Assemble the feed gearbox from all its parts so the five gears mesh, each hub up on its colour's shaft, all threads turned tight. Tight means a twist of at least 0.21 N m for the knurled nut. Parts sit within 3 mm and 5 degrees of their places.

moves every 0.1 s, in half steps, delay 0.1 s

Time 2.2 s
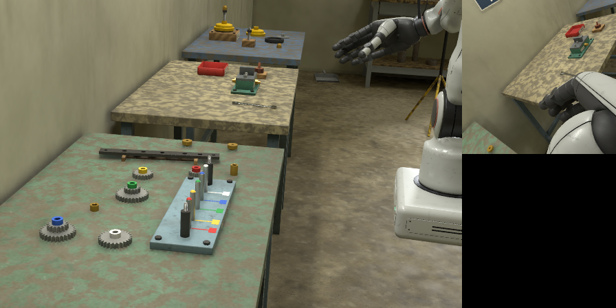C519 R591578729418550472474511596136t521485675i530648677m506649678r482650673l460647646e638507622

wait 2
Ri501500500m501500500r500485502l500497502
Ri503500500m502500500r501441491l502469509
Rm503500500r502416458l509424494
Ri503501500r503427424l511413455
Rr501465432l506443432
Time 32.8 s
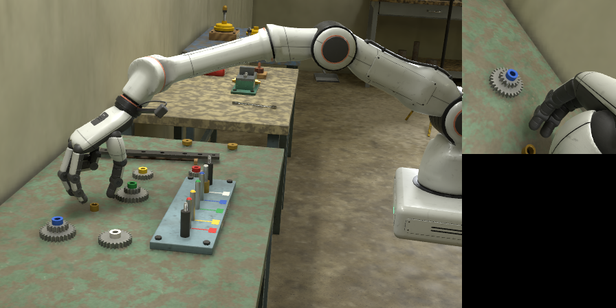C519 R429643605501600500409501459046t521533677i533600678m509600678r486557594l470555584e559558627

hold
R502496500500500500500
hold
R502506502t500507500i500495500m500495500
R502518502t500512500i500489500m500489500
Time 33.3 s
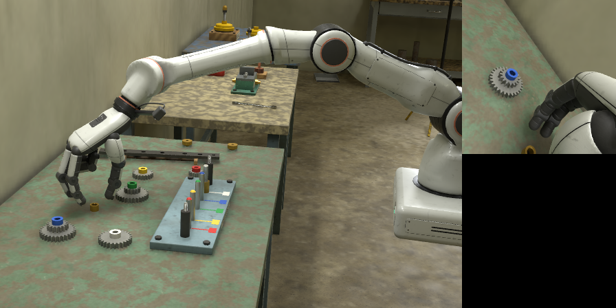C519 R429644605501600500409501459046t521533677i533600678m509600678r486557594l470555584e558559626

R502526500t500513500i500488500m500488500
R502524500t500512500i500488500m500488500
R502514500t500511500i500489500m500488500
R502504502t501502499i500498499m500499499
Rt501506498i499498499m500498499r500501497l500501497
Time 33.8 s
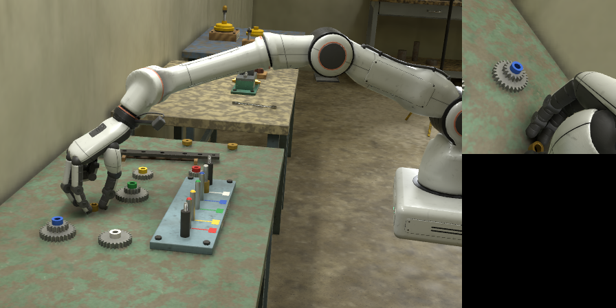C519 R429649604501600500409501459014t521549677i534584678m509585678r486557594l470555584e557561626

Rt501510496i499498498m499496497r500500496l501501496
Rr500500496
Rt500509497i500496499m499493497r500500496l501501496
Rt499507498i500498500r500500496
Rr500501496l501501497
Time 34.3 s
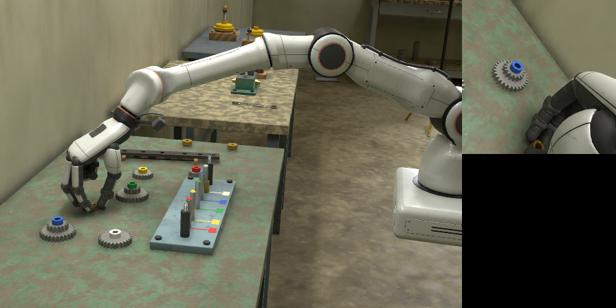C519 R429650604501600500409501459009t523552675i533580676m508585678r486557589l470557580e557561626

R508486502r500501496l500501497
R516468504r500501496l500501497
R536450509
R564444511500498500500r499501496l500501497
R584444515
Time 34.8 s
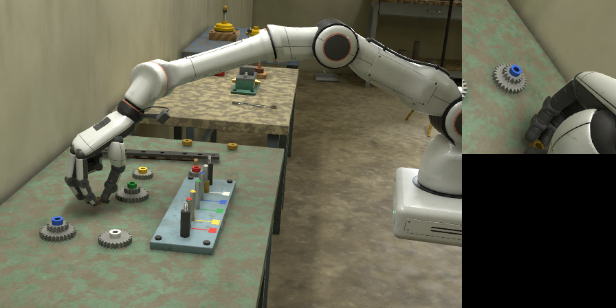C519 R432644605500600500409500459008t522552675i533579676m508585677r486558583l470558575e561553627

R594448517500498500500
R602452517500498498500t498507498r500502499l500500499
R606456520500496496500
R606460520
R606464520
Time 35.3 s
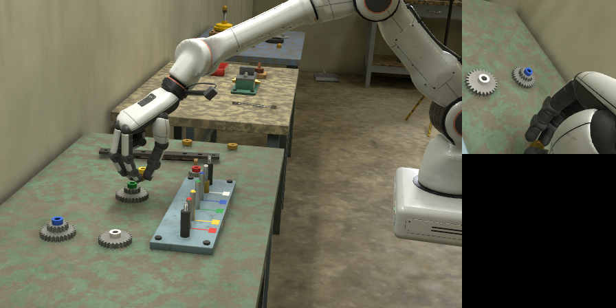C519 R458631609499600500410499457008t522552676i533578676m508585677r486560580l469559573e582527629

R606468518500496496500
R604476517
R590486517
R564500513500498496500
R538508509
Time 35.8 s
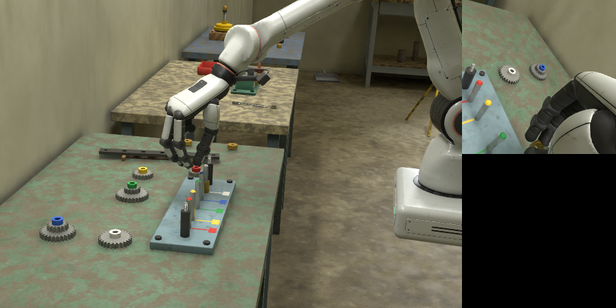C519 R485624613499600500410499455008t522552676i533578676m508585677r486560580l469559573e605513631

R518506504
hold
hold
Rt497507498m500492497r499501499
R502500500
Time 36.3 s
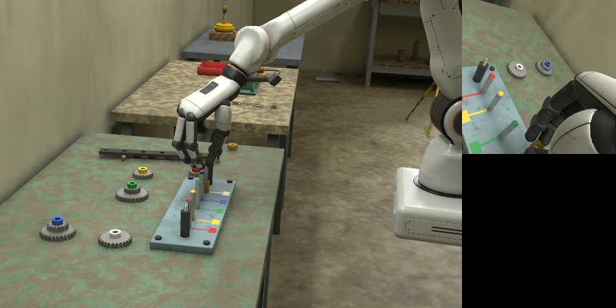C519 R490625614500600500411500455008t522552676i533578676m508585677r486560580l469559573e608512631

R504504502
R506508502
R504510502
R502510502
R502510502
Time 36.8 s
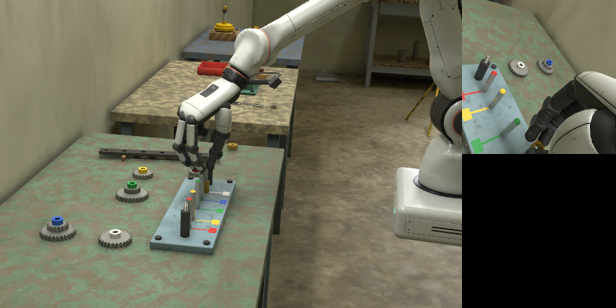C519 R490627614501600500411500455009t520551676i533578676m509585678r485561579l469559572e608512631

R504508502
R504510500
R502510500
R502510502
R502508502
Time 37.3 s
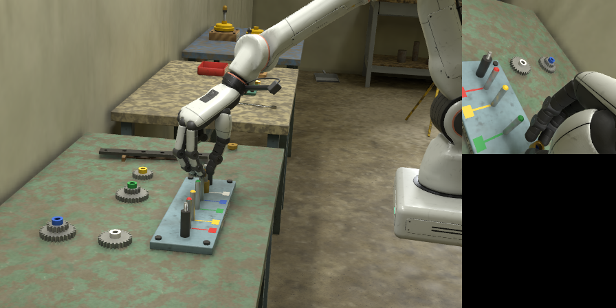C519 R490630614501600500411500455009t521551676i533578676m509585678r485561579l469559572e606513631

R502510502
R502510502
R502510502
R502508502
R502508502
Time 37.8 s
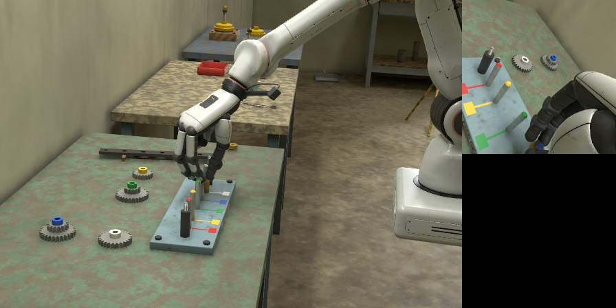C519 R490633614501600500411501455009t521551676i533578676m509585678r485561579l469559572e605514631

R502510502
R502510502
R502510502
R502510502
R502510502
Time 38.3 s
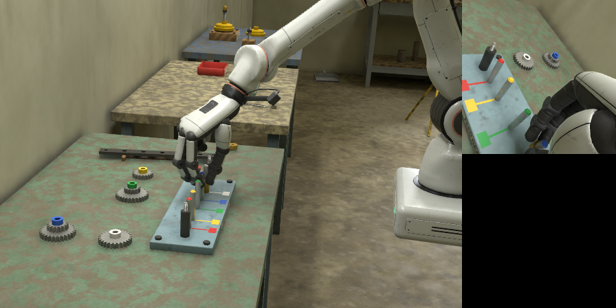C519 R490636614501600500411500455009t521551676i533578676m509585678r485561579l469559572e603514631

R502510502
R502510502
R502510502
R502510502
R502510502
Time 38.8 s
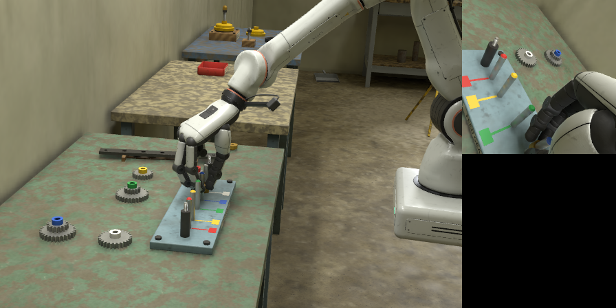C519 R490639614500600500411500455009t521551676i533578676m509585678r485561579l469559572e601515631

R502510502
R502510502
R502508502
R502508502
R502510502
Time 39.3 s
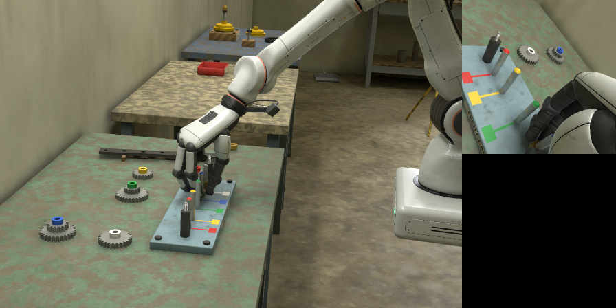C519 R490642614501600500411500455009t521552676i533578676m509585678r485561579l469559572e600516631

R502510502
R502510502
R502506502
hold
R502498502
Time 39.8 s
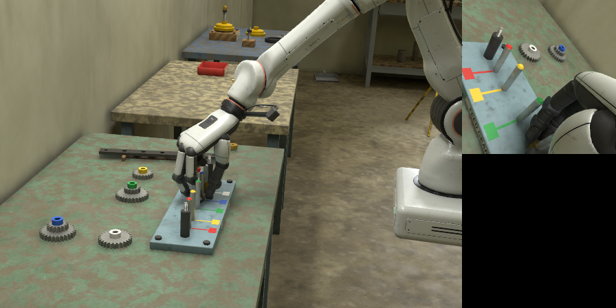C519 R490645614500600500411500455009t521552676i533578676m509585678r485561579l469559572e598516631

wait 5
Rt499504499m500495498
R500496502t500501500m500499500
Rt500499500i500501500m500501500
R502494500t500499500i500502500m500502500
Rt499498499i500503500m500502499
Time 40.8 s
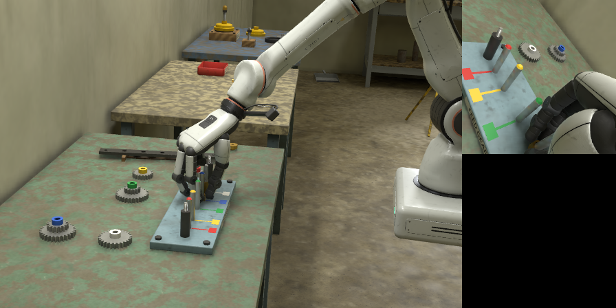C519 R490645614501600500411500455011t521550676i533579676m509586678r485561579l469559572e598516631

R502492502t499498499i500504500m500503499
R502480506t500492500i500508501m500506500r500499502l500499502
R502462512i501509502m500504501r500497509l500499505
R500440526i501508501r500499507l501498505
R497430538r500499504l502498508
